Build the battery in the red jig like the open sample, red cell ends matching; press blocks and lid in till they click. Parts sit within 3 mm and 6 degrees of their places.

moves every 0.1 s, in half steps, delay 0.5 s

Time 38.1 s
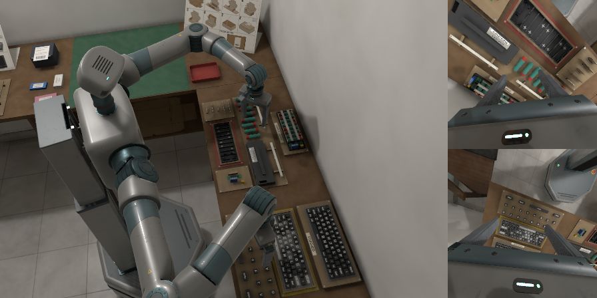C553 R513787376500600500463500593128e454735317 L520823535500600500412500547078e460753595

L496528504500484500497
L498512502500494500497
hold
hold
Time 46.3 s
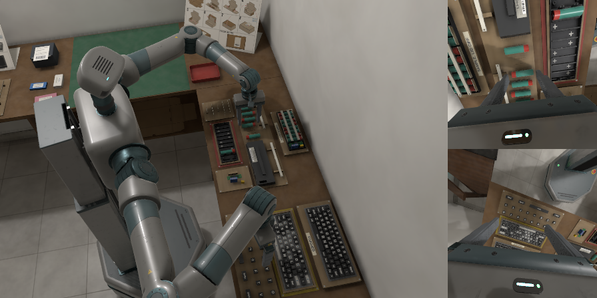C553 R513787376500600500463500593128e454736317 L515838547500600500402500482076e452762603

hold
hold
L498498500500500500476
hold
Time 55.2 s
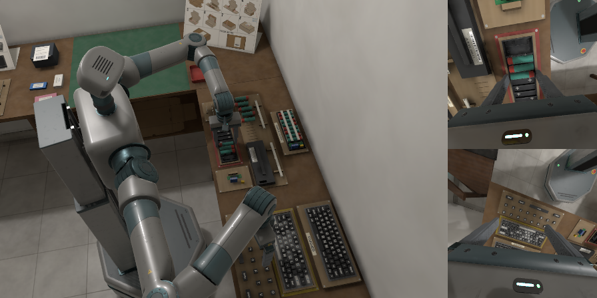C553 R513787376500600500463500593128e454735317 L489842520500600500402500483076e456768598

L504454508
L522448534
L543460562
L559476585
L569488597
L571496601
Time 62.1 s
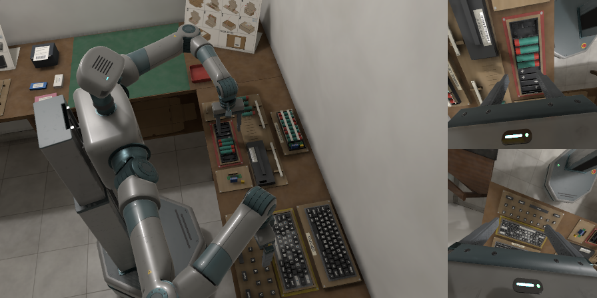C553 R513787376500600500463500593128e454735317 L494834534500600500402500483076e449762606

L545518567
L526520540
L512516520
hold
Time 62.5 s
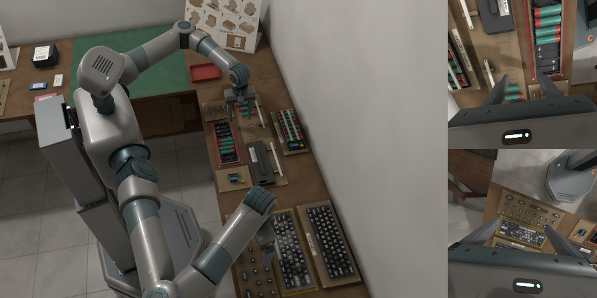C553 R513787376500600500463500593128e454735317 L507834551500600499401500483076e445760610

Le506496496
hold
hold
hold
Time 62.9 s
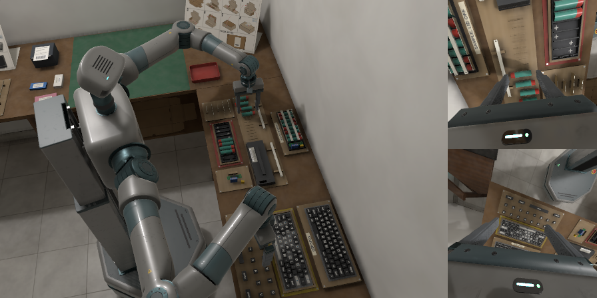C553 R513787376500600500463500593128e454735317 L515836564500600499401500483076e444761611

hold
L496508500
L496516500500498500500
L496522500
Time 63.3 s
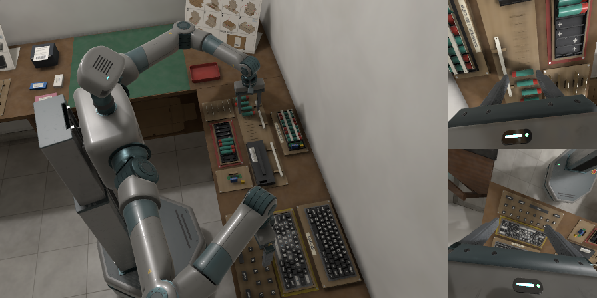C553 R513787376500600500463500593128e454735317 L516837565500600500401500483076e444761611

L498520502
hold
L498508502
hold
hold
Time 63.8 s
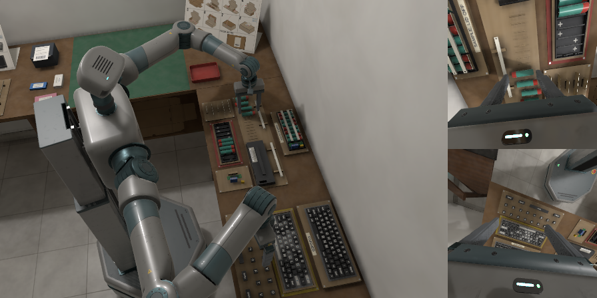C553 R513787376500600500463500593128e454735317 L516838565500600500401500483076e444762611

hold
L498498500500500500476
hold
hold
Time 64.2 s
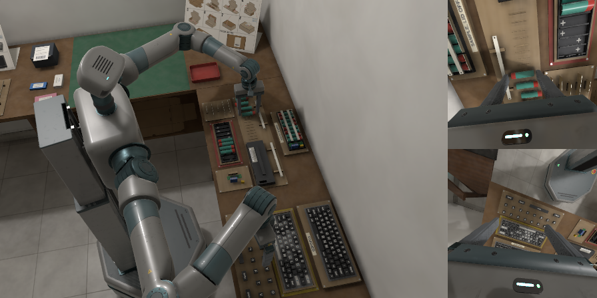C553 R513787376500600500463500593128e454735317 L516841565500600500402500483076e444763610

hold
hold
hold
L496474498
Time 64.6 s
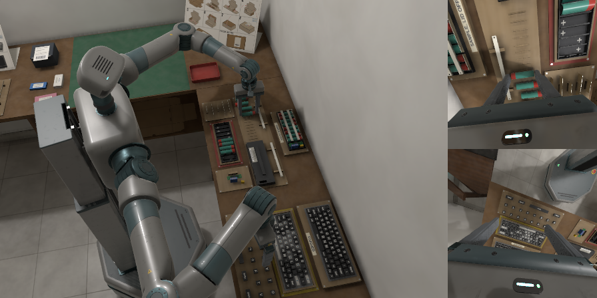C553 R513787376500600500463500593128e454735317 L516841565500600500402500483063e444763610

L490452492
L470446468
L445460441
L425476419
L417490407
L413496405
L413500403
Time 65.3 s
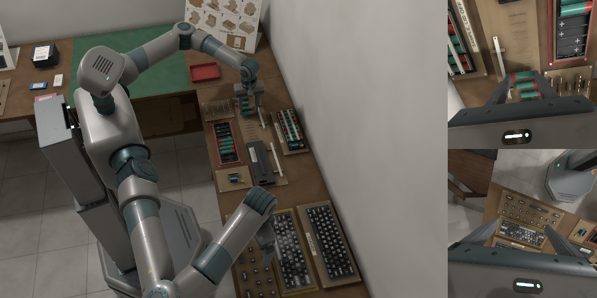C553 R513787376500600500463500593128e454735317 L516839564500600500402500483063e444762611

L413500405e522506480
L419502409e526508476
L433512427e522510480
L453526449
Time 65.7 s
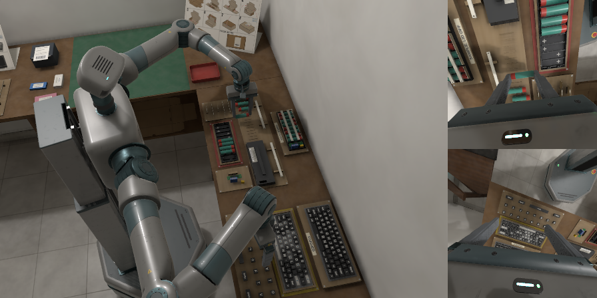C553 R513787376500600500463500593128e454735317 L506834553501600500402501483063e444760611

L474536472
L486538488
L492530496
L496520500
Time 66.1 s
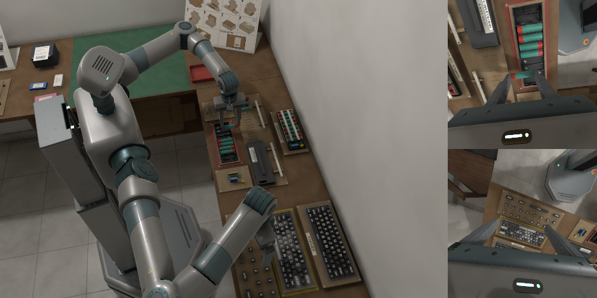C553 R513787376500600500463500593128e454735317 L493834538501600501402501483063e447761609

hold
L498504500
hold
hold
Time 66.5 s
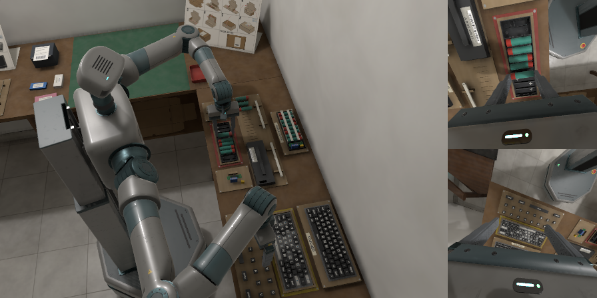C553 R513787376500600500463500593128e454735317 L487839531500600500402500483063e449764607

hold
L498498502500500500513
hold
hold
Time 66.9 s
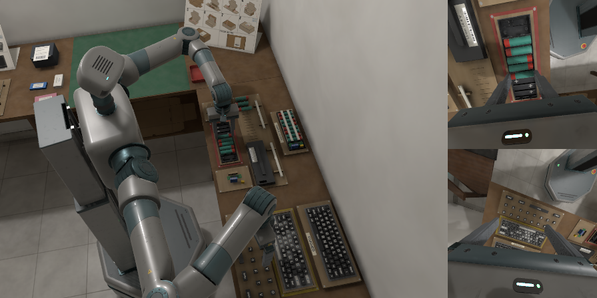C553 R513787376500600500463500593128e454735317 L487841531500600500402500483063e448766606

hold
hold
hold
L500472508
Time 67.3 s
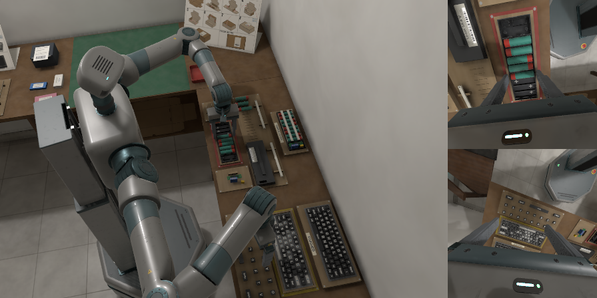C553 R513787376500600500463500593128e454735317 L487842531500600500402500483076e448766606

L504450520
L519450554
L531468592
L539486618
L544494629
L546496633
L546498633
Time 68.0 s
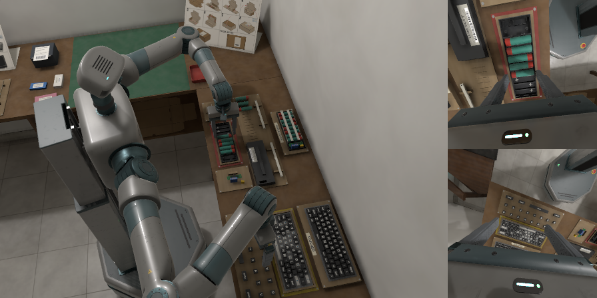C553 R513787376500600500463500593128e454735317 L487838532500600500402500483076e448764607

L548498633
L546498635
L546498635e472490518
L544500629e478488514
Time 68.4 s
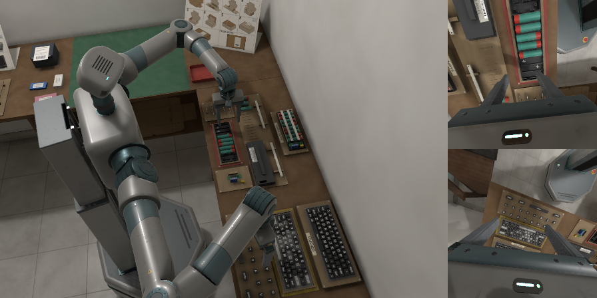C553 R513787376500600500463500593128e454735317 L493835548500600500402500483076e440761614

L537510608e486496508
L527520582
L515520548
L506516524
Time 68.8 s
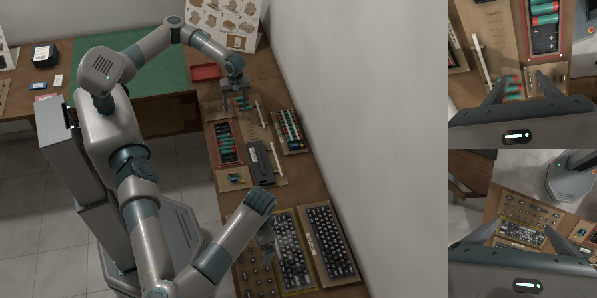C553 R513787376500600500463500593128e454735317 L501835569499600500402499483076e433760619

hold
hold
hold
L498500500500500498500
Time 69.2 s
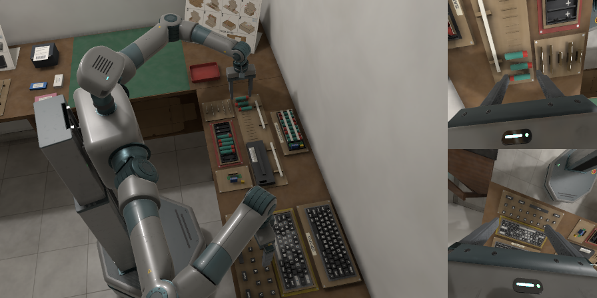C553 R513787376500600500463500593128e454735317 L508836587499600499402499483076e430759621

hold
hold
hold
L498506502
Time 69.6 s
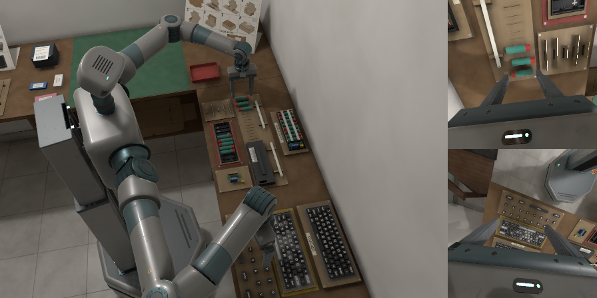C553 R513787376500600500463500593128e454735317 L509838590500600500402500483076e430760621

L498516500
L498520500
L498520500
hold
L498508500
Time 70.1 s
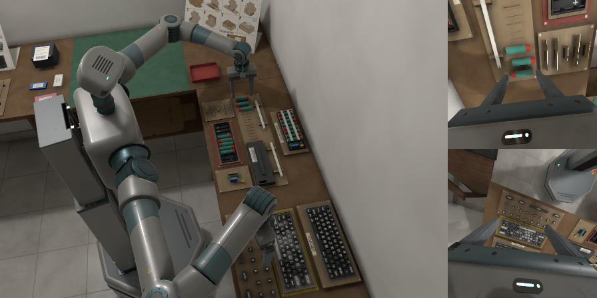C553 R513787376500600500463500593128e454735317 L509838590500600500402500483076e430760621

hold
hold
hold
L498498500500500500476
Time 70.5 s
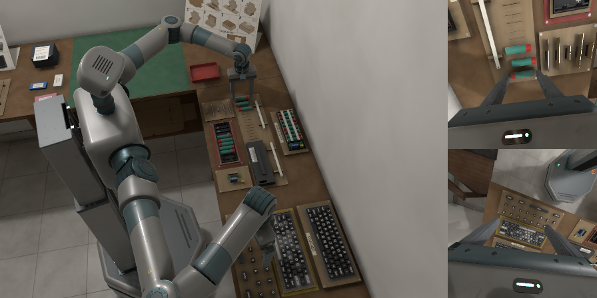C553 R513787376500600500463500593128e454735317 L509841590500600500402500483076e430762621

hold
hold
hold
hold
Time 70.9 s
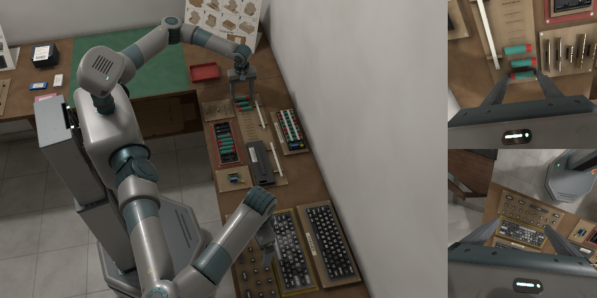C553 R513787376500600500463500593128e454735317 L509842590500600500402500483076e430762621

hold
L496470500
L492446490
L480442458
L463456422
L453476395
L445488381
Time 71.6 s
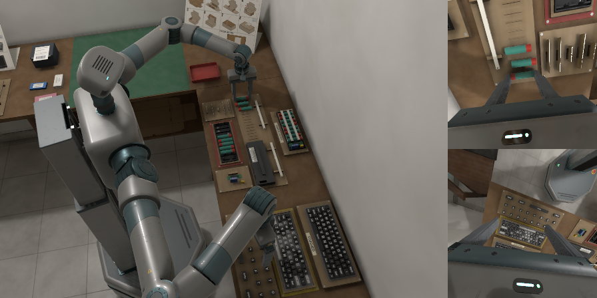C553 R513787376500600500463500593128e454735317 L509842590500600500402500483064e430762621

L443496375
L442498371
L442500371
L443500373e548502467
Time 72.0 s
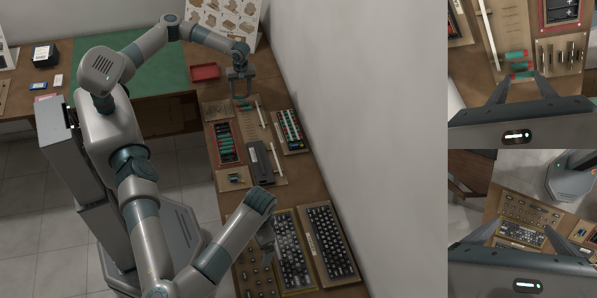C553 R513787376500600500463500593128e454735317 L507835585501600500402501483064e430759621

L443500375e552504463
L445502383
L455516407
L469532436
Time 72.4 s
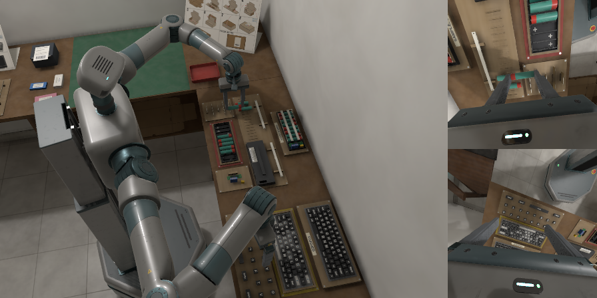C553 R513787376500600500463500593128e454735317 L498834565501600501402501483064e433759619

L482540466
L492540486
L496532496
L498522500
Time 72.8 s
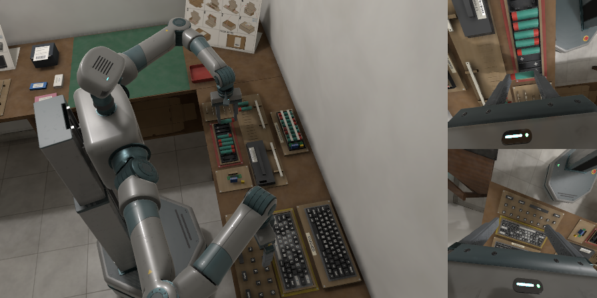C553 R513787376500600500463500593128e454736317 L490834545501600501402501483064e441760614

hold
hold
hold
hold
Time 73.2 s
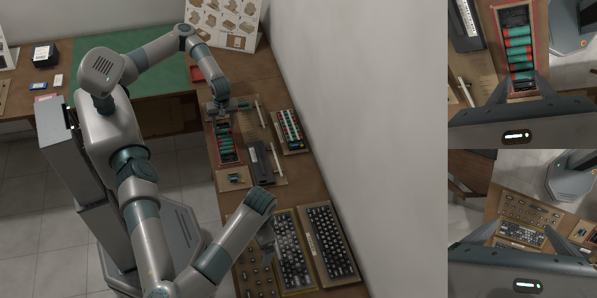C553 R513787376500600500463500593128e455736317 L486839536500600500402500483064e444764610

L498498502500500500512
hold
hold
hold
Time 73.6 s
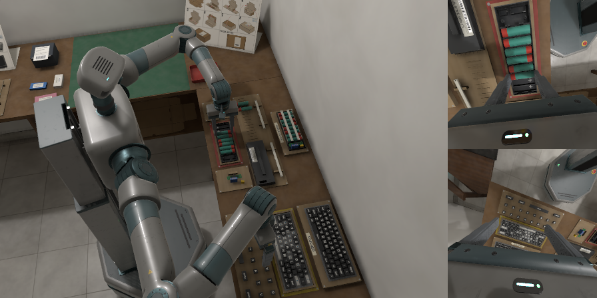C553 R513787376500600500463500593128e454736317 L486842536500600500402500483064e444766610

L498500500
hold
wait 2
L498474502
L504452510
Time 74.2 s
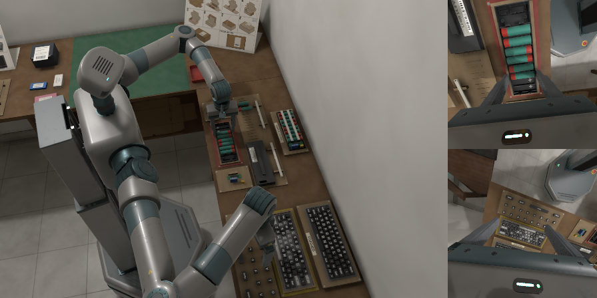C553 R513787376500600500463500593128e454736317 L486842536500600500402500483076e444766610

L522446536
L543460566
L559478589
L569490601
L571494605e480484516
L571498607
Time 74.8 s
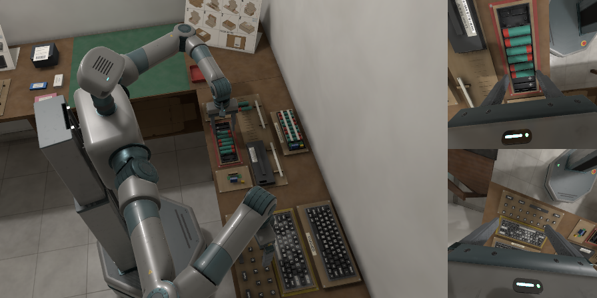C553 R513787376500600500463500593128e454736317 L487838537500600500402500483076e444765610

L571498605
L567502599
L555510583
L541518562
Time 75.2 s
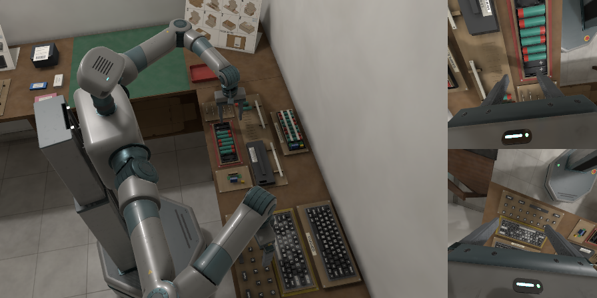C553 R513787376500600500463500593128e454736317 L496835550500600500402500483076e441761614

L522520538
L510516518
hold
hold
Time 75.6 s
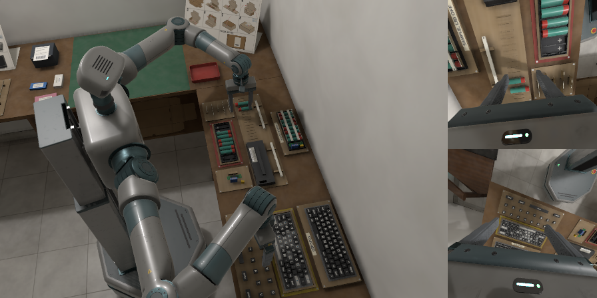C553 R513787376500600500463500593128e454735317 L508835567499600499402499483076e438759616

hold
hold
L498508500
L496516500
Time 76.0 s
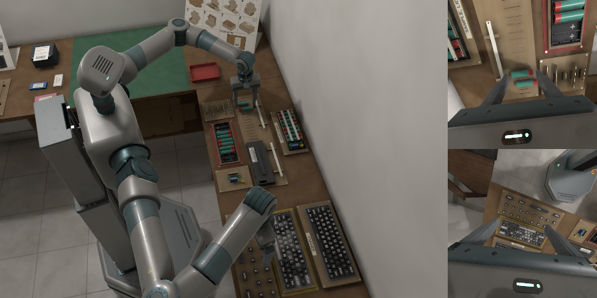C553 R513787376500600500463500593128e454735317 L512838573500600500402500483076e438761615

L496520500
L498518502
L498514502
hold
hold
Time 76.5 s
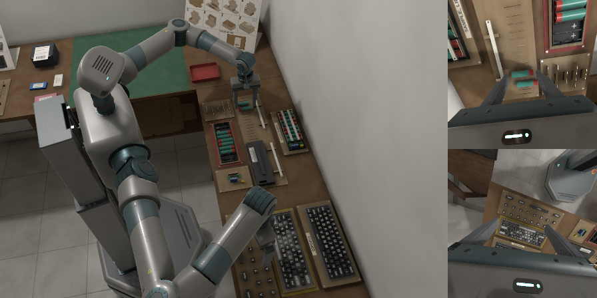C553 R513787376500600500463500593128e454735317 L512839573500600500402500483076e439761615

L498500500
L498498500500500500476
hold
hold
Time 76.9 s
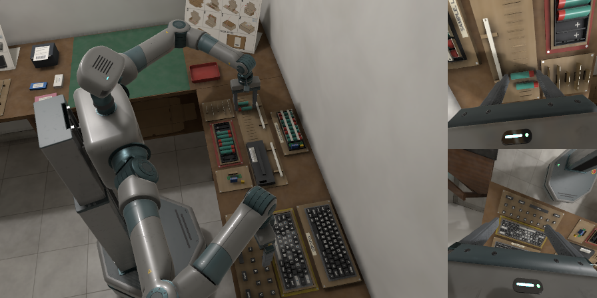C553 R513787376500600500463500593128e454735317 L512842573500600500402500483076e439763615

hold
hold
hold
L496474500
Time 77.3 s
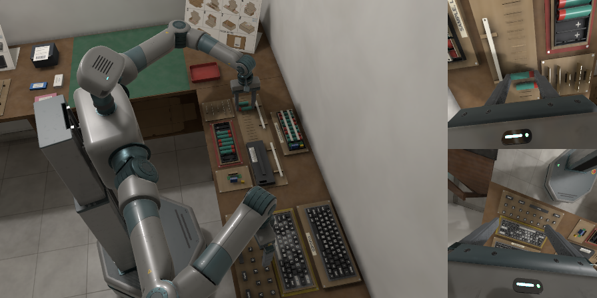C553 R513787376500600500463500593128e454735317 L512842573500600500402500483064e439763615

L492452494
L474444472
L451454447
L431470425
L419486413
L415496407e504498498
L413500405
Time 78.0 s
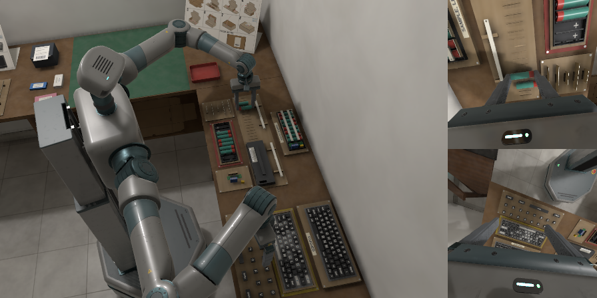C553 R513787376500600500463500593128e454735317 L512839573500600500402500483064e438762615

L415502407
L421504413
L439518435
L459532456
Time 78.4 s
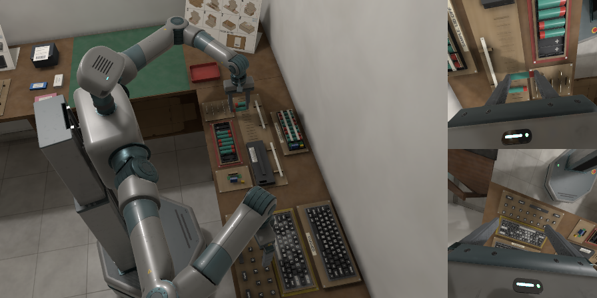C553 R513787376500600500463500593128e454735317 L503834562501600501402501483064e437759616

L478540478
L488540492
L494530498
L496520500
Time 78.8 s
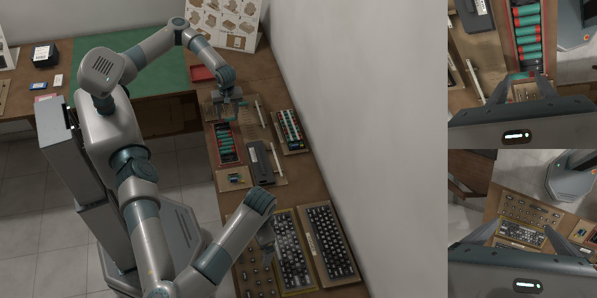C553 R513787376500600500463500593128e454736317 L490834547501600501402501483064e439760615

L498510500
hold
hold
hold
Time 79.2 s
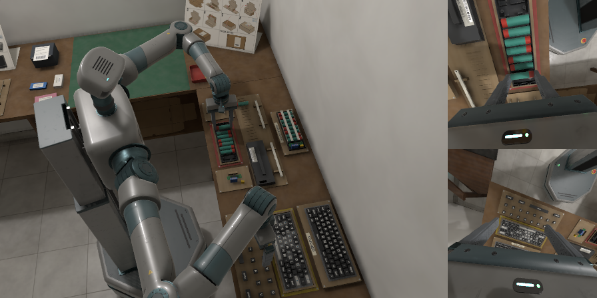C553 R513787376500600500463500593128e455736317 L485840542500600500402500483064e440764614

hold
L498498502500500500512
hold
hold
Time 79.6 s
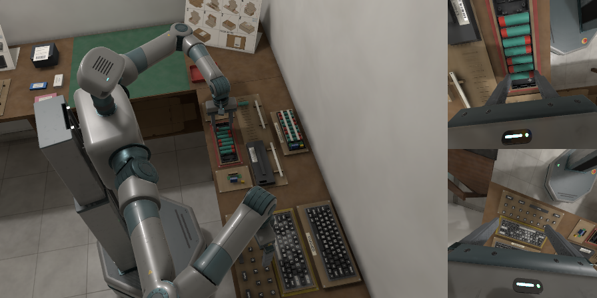C553 R513787376500600500463500593128e455736317 L485842542500600500402500483064e440766613

hold
hold
hold
L500474502
L504452510
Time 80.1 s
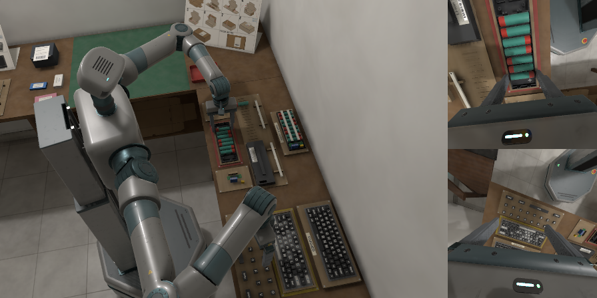C553 R513787376500600500463500593128e454736317 L485843542500600500402500483076e440766613

L520446538
L539460570
L551478595
L559490607e466484524
L561496613e474486518
L563498613
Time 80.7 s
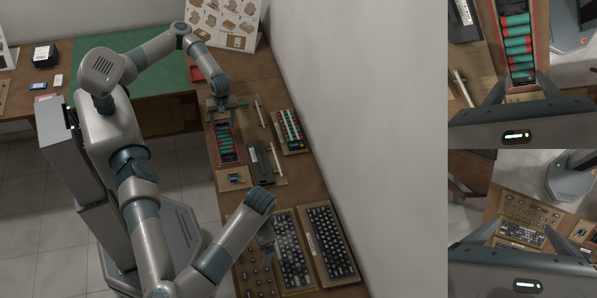C553 R513787376500600500463500593128e455736317 L486838543500600500402500483076e440764614

L563500613
L561500607
L549508589
L535518568
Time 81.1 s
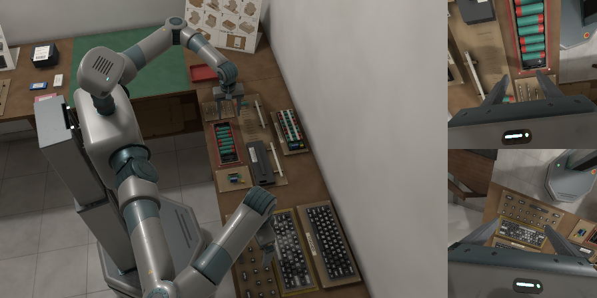C553 R513787376500600500463500593128e454736317 L494835557499600500402499483076e436760617

L518520540
L508516520
hold
hold
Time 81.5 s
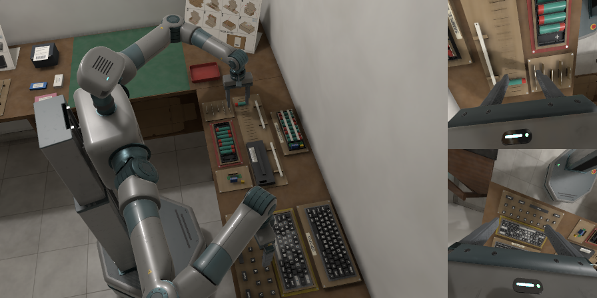C553 R513787376500600500463500593128e454736317 L505835575499600500402499483076e433759619

L498500500500500498500
hold
hold
hold
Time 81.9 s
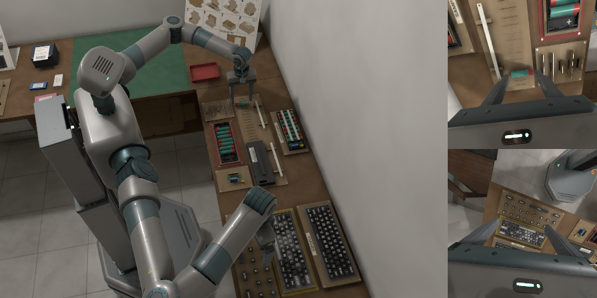C553 R513787376500600500463500593128e454736317 L508838581499600500402499483076e433760619

L498508502
L498516500500498500500
L498522500
L498520500
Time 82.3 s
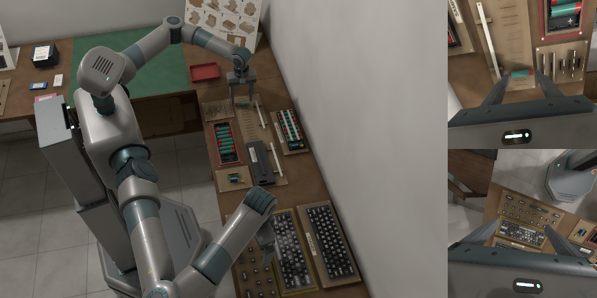C553 R513787376500600500463500593128e454736317 L508838581500600500402500483076e432761620

hold
L498508502
hold
hold
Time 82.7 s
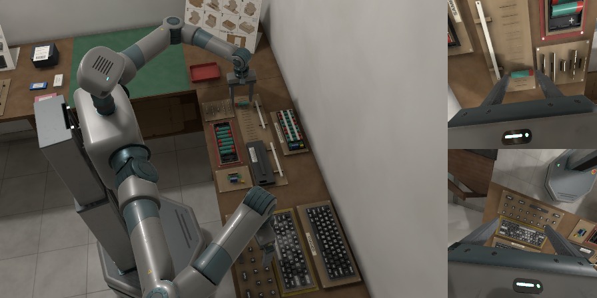C553 R513787376500600500463500593128e454736317 L508840581500600500402500482076e432761620

hold
L498498500500500500476
hold
hold
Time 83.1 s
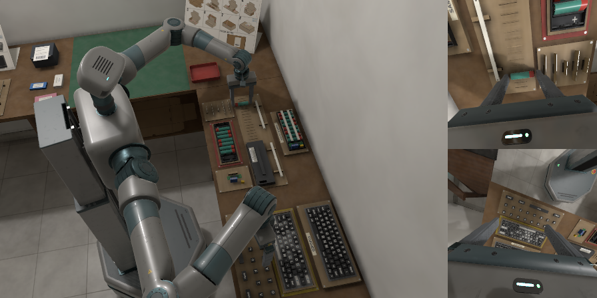C553 R513787376500600500463500593128e454736317 L508842581500600500402500482076e433763619

hold
hold
hold
L496472500
L492450494
